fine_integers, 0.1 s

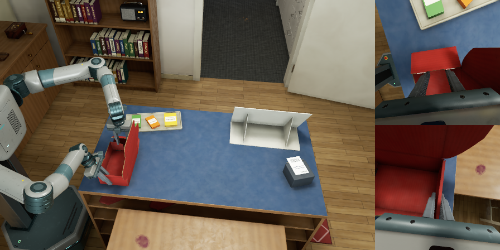R 607 -64 27, 45 0 -89, 0 -100 0, 14. L 629 163 85, 1 0 -100, 100 0 1, 51. Base. Camera 1117 -955 1429, -7 69 -72, 99 11 1
60710,-6392,2699,-30552,-55,-7238,1397,62931,16330,8454,22147,22237,155,5068,0,0,0

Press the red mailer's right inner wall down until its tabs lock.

63417,-6383,3400,-29821,-48,-9748,1384,62923,16383,7545,22220,22237,1,5181,-13,-5,-4
